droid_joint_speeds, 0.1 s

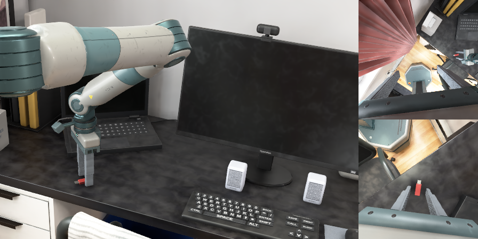R joints 79 68 -122 103 -107 50 -50, 463 -480 19, 0 0 -100, 100 4 0, 51. L joints 123 6 -105 96 -58 77 -99, 518 -73 460, 0 0 -100, 0 -100 0, 128. Torso joints 774. Camera -749 -136 851, 79 -43 -44, -44 -89 7

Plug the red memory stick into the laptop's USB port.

[0.00, 0.00, 0.00, 0.00, 0.00, 0.00, 0.00, 0.60, 0.00, 0.00, 0.00, 0.00, 0.00, 0.00, 0.00, 0.00, 0.000]
